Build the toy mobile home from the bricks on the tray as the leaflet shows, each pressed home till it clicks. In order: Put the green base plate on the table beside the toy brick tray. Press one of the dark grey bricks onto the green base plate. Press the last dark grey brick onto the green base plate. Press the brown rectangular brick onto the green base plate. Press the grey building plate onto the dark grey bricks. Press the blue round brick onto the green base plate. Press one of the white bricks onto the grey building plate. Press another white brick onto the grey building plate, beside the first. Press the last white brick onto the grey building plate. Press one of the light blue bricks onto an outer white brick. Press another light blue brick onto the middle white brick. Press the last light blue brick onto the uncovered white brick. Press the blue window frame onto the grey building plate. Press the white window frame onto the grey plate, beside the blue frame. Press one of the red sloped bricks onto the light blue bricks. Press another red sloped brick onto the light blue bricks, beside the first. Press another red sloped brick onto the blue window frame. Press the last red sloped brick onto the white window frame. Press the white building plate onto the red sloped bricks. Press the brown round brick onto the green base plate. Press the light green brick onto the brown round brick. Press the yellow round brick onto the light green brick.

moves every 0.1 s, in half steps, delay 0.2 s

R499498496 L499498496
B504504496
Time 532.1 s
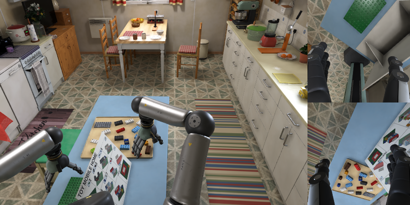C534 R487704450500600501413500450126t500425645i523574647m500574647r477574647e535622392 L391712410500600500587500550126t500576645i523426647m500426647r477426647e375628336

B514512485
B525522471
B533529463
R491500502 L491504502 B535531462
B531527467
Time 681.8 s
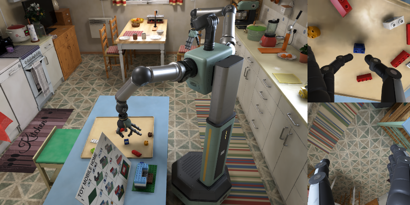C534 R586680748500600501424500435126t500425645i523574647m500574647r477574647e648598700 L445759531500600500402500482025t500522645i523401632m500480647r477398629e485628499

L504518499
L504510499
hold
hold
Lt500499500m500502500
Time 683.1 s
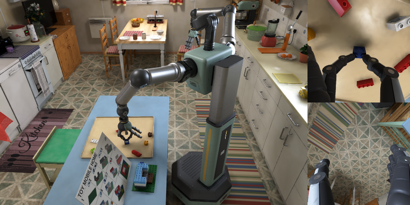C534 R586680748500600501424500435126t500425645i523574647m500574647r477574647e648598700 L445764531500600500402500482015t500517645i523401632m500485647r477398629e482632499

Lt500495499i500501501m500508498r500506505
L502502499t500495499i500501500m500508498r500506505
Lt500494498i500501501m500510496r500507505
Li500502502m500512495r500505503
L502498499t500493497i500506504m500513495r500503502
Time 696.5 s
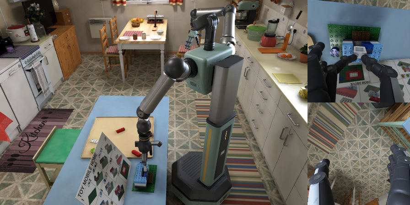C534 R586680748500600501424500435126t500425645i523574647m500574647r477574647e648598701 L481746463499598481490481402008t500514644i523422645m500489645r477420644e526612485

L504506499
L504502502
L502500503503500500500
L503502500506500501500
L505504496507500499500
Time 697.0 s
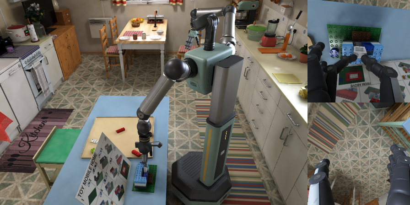C534 R586680748500600501424500435126t500425645i523574647m500574647r477574647e648598701 L481747463499598481490481402008t500514644i523422645m500489645r477420644e525613484

L503504495509500498500
L502504496510500500500
L502504496508500501500
L503504495507500499500
L503506495507500499500
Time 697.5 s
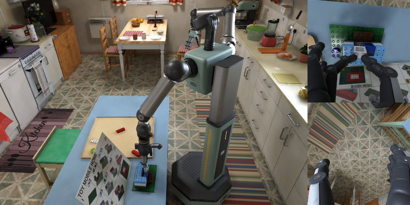C534 R586680748500600501424500435126t500425645i523574647m500574647r477574647e648598701 L481748462500599489490489401008t500514644i523422645m500489645r477420644e526614483

L503506495507500499500
L503506495507500499500
L502508496
L503510498
L503510500
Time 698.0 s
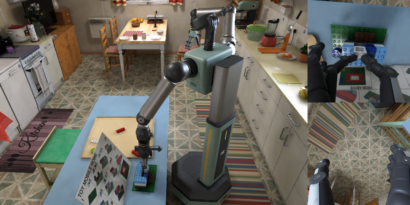C534 R586680748500600501424500435126t500425645i523574647m500574647r477574647e648598701 L481750461501600495490495401008t500514644i523422645m500489645r477420644e526616482

L503510500
L503512500
L504512499
L504510499
L504510499
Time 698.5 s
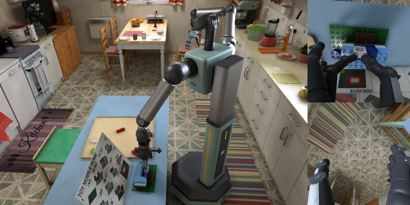C534 R586680748500600501424500435126t500425645i523574647m500574647r477574647e648598701 L481753461501600495490495401008t500514644i523422645m500489645r477420644e525619482

hold
hold
hold
L503502500
L502504499
L502508499
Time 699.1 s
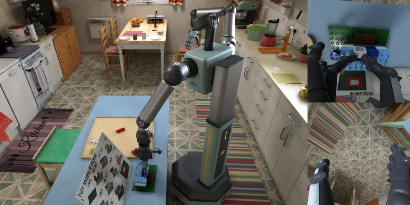C534 R586680748500600501424500435126t500425645i523574647m500574647r477574647e648598701 L481754461501600495490495401008t500514644i523422645m500489645r477420644e524619481

L503510500
hold
hold
L504508499
L504512499
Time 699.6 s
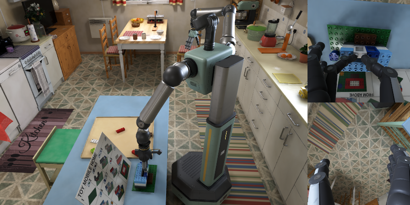C534 R586680748500600501424500435126t500425645i523574647m500574647r477574647e648598701 L481756461501600495490495401008t500514644i523422645m500489645r477420644e523620481

L503514500
L501514502
L501516502
hold
hold
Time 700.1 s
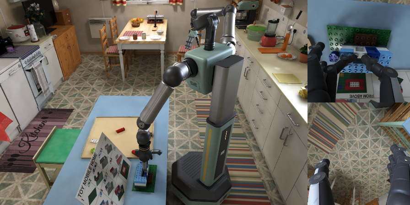C534 R586680748500600501424500435126t500425645i523574647m500574647r477574647e648598701 L482756461501600495490495401008t500515644i523422645m500489645r477420644e523621481

L502508499
L502500499t500492497m500511496
Lt500495498i500493497m500507497r500495497
L503500500t500501500i500483491m500500499r500485490
Lt500504501i500481489m500495501r500484490
Lt500505501i500484490m500493502r500487491
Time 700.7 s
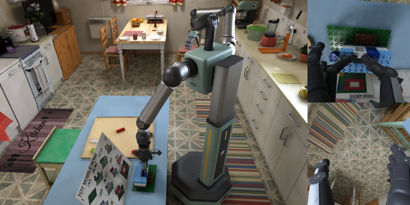C534 R585679748500600501424501435126t500425645i523574647m500574647r477574647e648598700 L481756461501600495490495401008t500514644i523421645m500489645r477419644e523621481

Lt500505501i500490492r500489492
L503500500t500505501i500493494r500493494
L503492500t500502500m500495501
L503482500m500495501
L502472506500506500500m500498501r500497497
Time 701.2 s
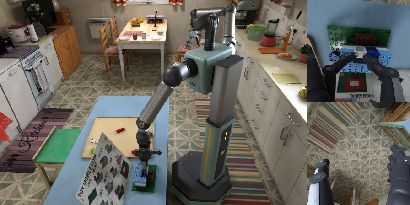C534 R586680748500600501424500435126t500425645i523574647m500574647r477574647e648598701 L481756461501600495490495401016t500519645i523401633m500486646r477399631e523621481

L498468514501516502500t500501500m500498500r500496496
L493472526503536500500t500505500i500498498m500496500r500496496
L487480538502558499500t500509500m500492499e470486514
L483490544502566499500t500511500m500490500
L483498544503566500500t500512500m500488500
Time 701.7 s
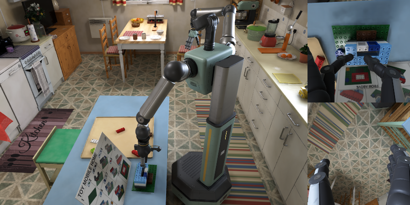C534 R586680748500600501424500435126t500425645i523574647m500574647r477574647e648598701 L480749464500600496476496403023t500520645i523399631m500480647r477401632e524614484

L485502545503568500500t500512500m500488500
L483504544503566500500m500492500
L485506545502566499500
L483506546502568499500m500498500
L485508545502568499500
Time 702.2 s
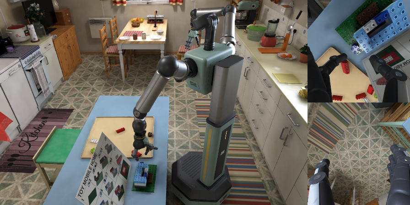C534 R586680748500600501424501435126t500425645i523574647m500574647r477574647e648598701 L474748477499600498423498437052t500535645i523399631m500466647r477401632e517610488

L485510545502566499500e454514513
L485510545502566499500
L485510545502566499500
L485510542500566500500
L483514544500568500500
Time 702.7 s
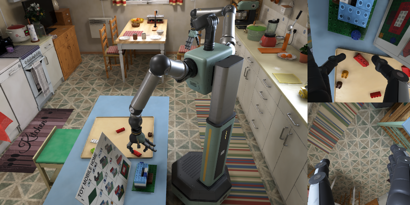C534 R586680748500600501424500435126t500425645i523574647m500574647r477574647e648598700 L469751490501600500400501496056t500538645i523399631m500464647r477401632e507610492

L483516544500568500500
L487518541501562502500
L490520533501536502500
L493522523501512502500
L497522512
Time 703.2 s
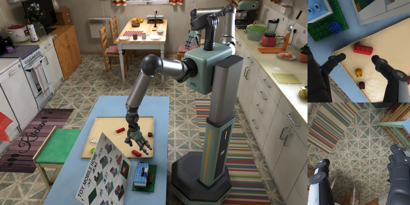C534 R586680748500600501424501435126t500425645i523574647m500574647r477574647e648598700 L464755501501600499417501556056t500538645i523399631m500464647r477401632e497612497

L500518503
L504510499
hold
hold
hold
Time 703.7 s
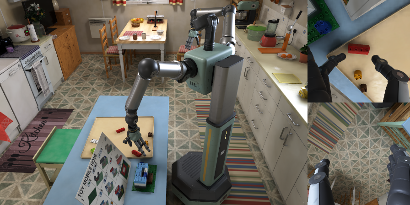C534 R586680748500600501424500435126t500425645i523574647m500574647r477574647e648598700 L462760505501600500420501560056t500538645i523399631m500464647r477401632e494616497

L504514499498502501500
L504530499
L504534499500502500500e476544496
L503530498
L504524499
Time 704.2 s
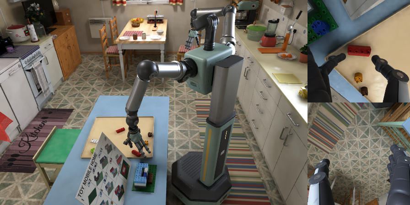C534 R586680748500600501424500435126t500425645i523574647m500574647r477574647e648598700 L463764505501600499421501561056t500538645i523399631m500464647r477401632e492619497

L504516499
L504508499
hold
hold
Lt500498500i500498498m500502500r500496497
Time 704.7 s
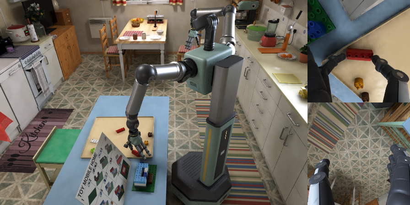C534 R586680748500600501424500435126t500425645i523574647m500574647r477574647e648598700 L463768505501600500421501561056t500538645i523399631m500464647r477401633e490624496

Lt500495500m500505500
Lt500491500m500509500
Lt500489500m500511500
Lt500498500i500498498m500503500
Lt500493499i500500499m500510498r500502502
Lt500493498i500502501m500512497r500505504
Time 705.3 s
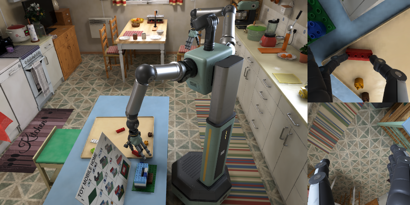C534 R586680748500600501424500435126t500425645i523574647m500574647r477574647e648598700 L463768505501600499421501561044t500532645i523400631m500470647r477398630e490624496

Lt500491498i500503502m500513497r500506505
Li500502502m500513497r500506505
Lt500491498i500501501m500514496r500506505
Lt500490498i500501500m500515496r500506505
L503500500t500489497i500501501m500517495
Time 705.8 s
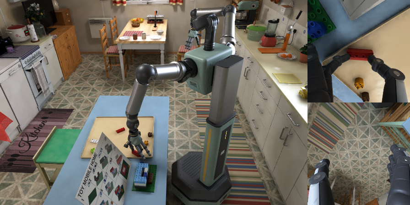C534 R586680748500600501424500435126t500425645i523574647m500574647r477574647e648598700 L463768505501600500421501561038t500528645i523407637m500473646r477403634e490624496

L503490500i500502501m500518495
L502478499i500506504r500502501
L503464495500494500500i500505503m500517495r500502501
L507454489500484500500i500506503
L508450478501462502500i500504502r500504503
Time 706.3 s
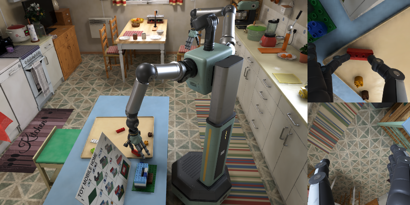C534 R586680748500600501424501435126t500425645i523574647m500574647r477574647e648598700 L463765505501600500421501561037t500528645i523410639m500474647r477410639e492620496

L508452465501442502500i500505503r500505503
L510458454500434500500i500506503
L512466447499432498500t500490497m500516495r500501500e527494486
L512472444500434500500i500503501r500501500
L513476442500434500500i500502501r500502501
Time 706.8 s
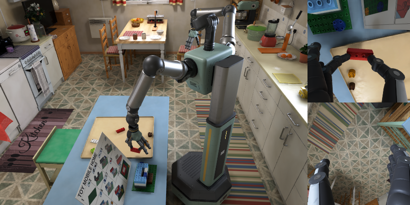C534 R586680748500600501424500435126t500425645i523574647m500574647r477574647e648598700 L464753497500600500403500525037t500528645i523417643m500474647r477415642e501612495

L514482440500432500500i500502501r500504502
L513486442500434500500
L511486440499434498500
L513486439499434498500r500503501
L514486440498434501500e515520480
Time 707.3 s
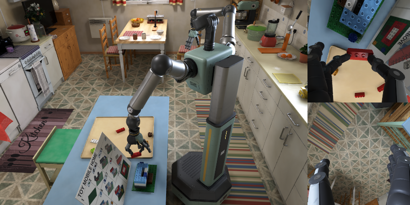C534 R586680748500600501424500435126t500425645i523574647m500574647r477574647e648598700 L467747482500600500408500462037t500528645i523422645m500474647r477418643e511610491

L513486439498434501500
L513488439500434500500r500502501
L513490439499432498500
L511492440499434498500
L513496442500440500500
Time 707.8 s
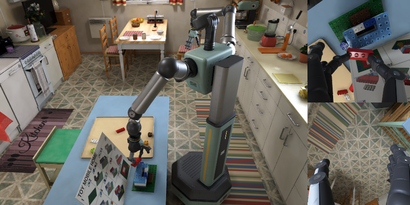C534 R586680748500600501424500435126t500425645i523574647m500574647r477574647e648598701 L470743465500600499450500414037t500528645i523422645m500474647r477421645e519612486

L512504450498464501500
L511512459498488501500
L507516477
L504518492
hold
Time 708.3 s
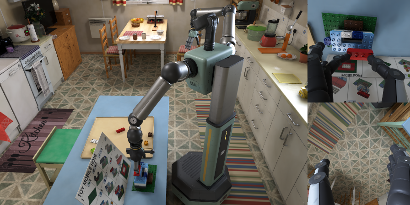C534 R586680748500600501424500435126t500425645i523574647m500574647r477574647e648598701 L472743451501600499490499401037t500528645i523422645m500474647r477422645e521618483

L503504500
hold
hold
L503506500
L503512500503498500500
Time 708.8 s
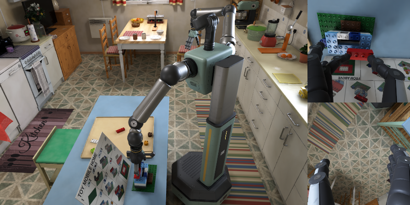C534 R586680748500600501424500435126t500425645i523574647m500574647r477574647e648598701 L472746450501600499490499401037t500528645i523422645m500474647r477422645e520619482

L503514500
L502514499
L502514499
L504514499
hold
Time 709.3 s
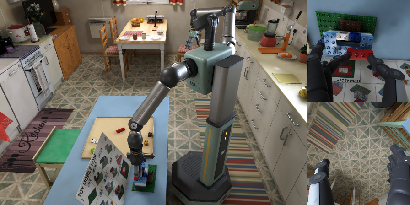C534 R586680748500600501424500435126t500425645i523574647m500574647r477574647e648598701 L472749450501600500490500400037t500528645i523422645m500474647r477422645e520622481

hold
L503502500
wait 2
L503508500
L503516500
L500520503
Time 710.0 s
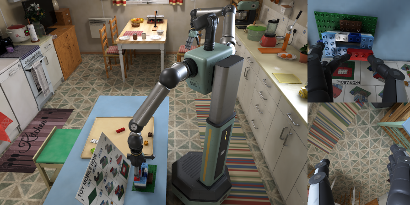C534 R586680748500600501424500435126t500425645i523574647m500574647r477574647e648598701 L472751449501600500490500400037t500528645i523422645m500474646r477422645e519623481

L495524504
L491528505
L491532505
L494532505
hold
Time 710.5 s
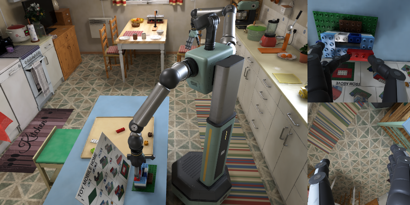C534 R586680749500600500424500435126t500425645i523574647m500574647r477574647e648598701 L472752450500600499491499400038t500529644i523422645m500474645r477422645e518624481

hold
L500512503
L504498499m500516497
L504494499t500493499i500494497m500510498r500493497
Lt500501500i500486492m500501500r500486492
Lt500506501i500477485m500494501r500477485
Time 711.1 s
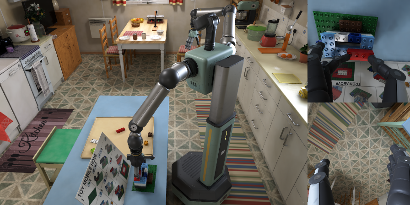C534 R585679748500600501424501435126t500425645i523574647m500574647r477574647e648598700 L472751449501600500490500400038t500528644i523422645m500473646r477422645e518623481

Lt500507501m500493501
Li500487490r500487490
hold
hold
L503498500
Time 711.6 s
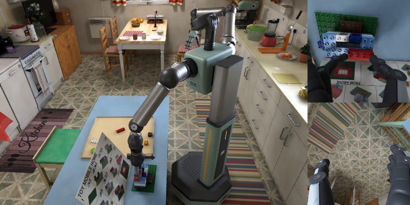C534 R586680748500600501424500435126t500425645i523574647m500574647r477574647e648598701 L472751450500600500490500400048t500534645i523400631m500468647r477400631e519623481

L504482502
L505462509e499486506
L507452535500504500500
L510454564500512500500t500501500m500498500
L513468587500534500500t500503500m500497500
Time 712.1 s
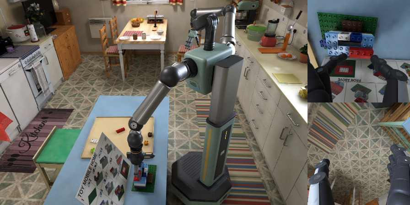C534 R586679748500600501424501435126t500425645i523574647m500574647r477574647e648598701 L472745452500600500490500401051t500535645i523397629m500467647r477398629e522618482

L511480601501558502500
L510490607503568500500
L510494607502568499500
L500496607500570500500
L489496606501570502500e454496519
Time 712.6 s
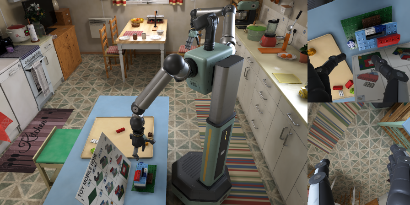C534 R586680748500600501424501435126t500425645i523574647m500574647r477574647e648598701 L474739475500600500453500412056t500537645i523397629m500464647r477398629e524607488

L464496593503568500500e441508516
L438494577502568499500e422516518
L417496556502570499500
L402496534501568502500
L395496519501568502500
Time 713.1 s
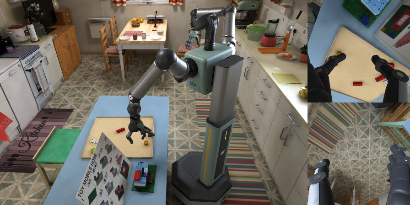C534 R586680748500600501424500435126t500425645i523574647m500574647r477574647e648598700 L466737501501600500409501460056t500538645i523397629m500464647r477398629e514604493

L396494511500570500500
L398496509501568502500
L395498509501568502500
L397506508500568503500
L399518508500568503500
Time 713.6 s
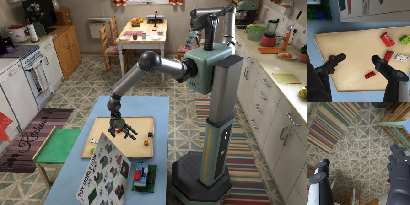C534 R586680748500600501424501435126t500425645i523574647m500574647r477574647e648598700 L437736507502600500403502524056t500538645i523397629m500464647r477398629e494610501

L414542507498566501500
L435564505498558501500
L464574503501536502500
L489570499
L503554498500502503500i500502502
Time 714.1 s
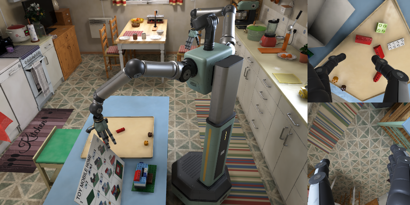C534 R586680748500600501424500435126t500425645i523574647m500574647r477574647e648598700 L409747510502600499438502579056t500538645i523396628m500464647r477398629e472629512

L507536499i500503503
L508518501i500503503
hold
Li500503503
hold
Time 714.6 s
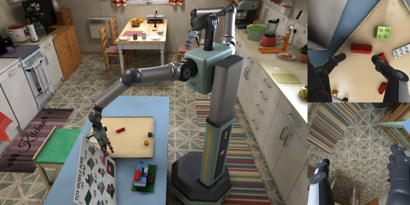C534 R586680748500600501424500435126t500425645i523574647m500574647r477574647e648598700 L408759509502600499440502580056t500538645i523396628m500464647r477398629e470636512

L508500501
L508514504502502503500i500501501
L507528505i500501501
L507532502502502503500i500501501
L510530500i500501501
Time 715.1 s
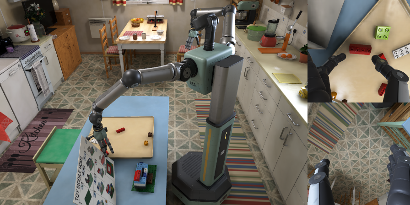C534 R586680748500600501424500435126t500425645i523574647m500574647r477574647e648598700 L408761510501600499440501580056t500538645i523397629m500464647r477398629e470637511

L511520501
L514512502
L513502500
L514498499i500501501
hold
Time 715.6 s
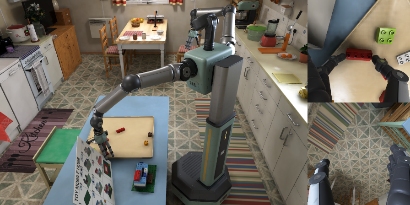C534 R586680748500600501424500435126t500425645i523574647m500574647r477574647e648598700 L407768510501600500440500580056t500538645i523396628m500464647r477398629e469645511

Lt500498500i500503502m500502500
Lt500495500i500502501m500505500
Lt500491500i500501501m500509500
Lt500489500m500511500
Lt500498499i500501501m500504499
Lt500497499i500504503m500508498r500503503
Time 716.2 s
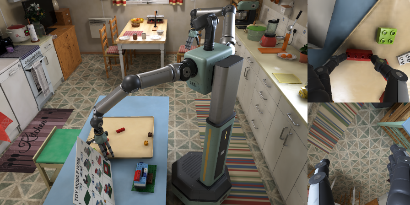C534 R586680748500600501424500435126t500425645i523574647m500574647r477574647e648598700 L407769510500600500440500580050t500535645i523397628m500468647r477398629e469645511

Lt500494498i500505504m500512497r500505505
Lt500492499i500506505m500512498r500506505
Li500506505m500511498r500505504
Lt500493499i500506505m500511498r500504503
Lt500492498i500506505m500512497r500501501
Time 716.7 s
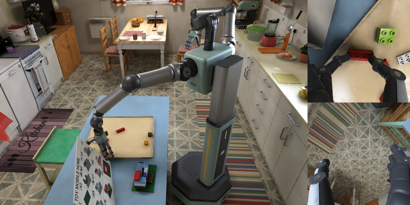C534 R586680748500600501424500435126t500425645i523574647m500574647r477574647e648598700 L407768510500600500440500580038t500529644i523399630m500474646r477401633e469645511

Lt500491498i500506505m500514496r500501500
Lt500490498i500506505m500515496
L512488503t500489497i500506505m500516495r500501501
L511472501i500507505r500506504
L511448501501500502500i500507505r500507504
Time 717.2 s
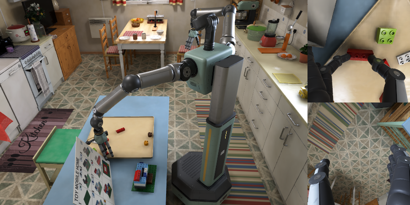C534 R586680748500600501424500435126t500425645i523574647m500574647r477574647e648598700 L407768510500600500440500580037t500529645i523404635m500474646r477408638e469645511

L511424501500496503500t500491498i500504503m500513496r500505503
L518412501500478503500t500495499i500504503m500508498r500504502
L530406499500452500500t500497499i500501501m500506499r500504502
L548416496500438500500t500496499i500499499r500503501
L568434492500434500500t500495499m500508498r500503501
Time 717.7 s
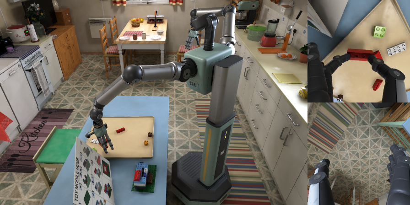C534 R586680748500600501424500435126t500425645i523574647m500574647r477574647e648598700 L409751510499600500430499571038t500529645i523411640m500474646r477415642e473630511

L585452491500430500500t500493498i500499499m500510497r500503501
L597472490502430499500t500492498m500511497r500504502
L601488489502432499500t500491498m500513496
L602496491500432500500t500490497m500515495
L602500491499432498500
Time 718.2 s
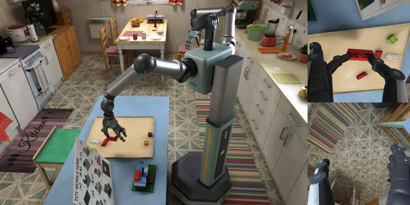C534 R586680748500600501424500435126t500425645i523574647m500574647r477574647e648598700 L430737508498600500401498514037t500529645i523415642m500474646r477420644e489613502

L604500489499430498500
L601500486500430500500r500501500
L599500480502432499500
L596500467502432499500
L586500450500432500500e546500481
